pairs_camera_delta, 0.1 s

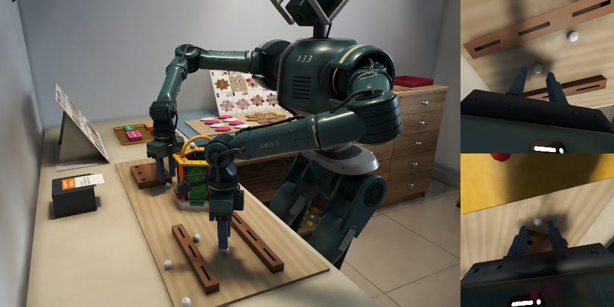R -202 70 1172, 1 94 34, -58 28 -76, 38. L -13 190 832, 2 94 34, 10 -34 93, 38. Base. Camera 1294, -1 -94 -34

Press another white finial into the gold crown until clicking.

R: position x=+0 y=+1 z=+0 rotation rx=-0.1 ry=-0.1 rz=+0.1 | L: position x=+0 y=+0 z=+0
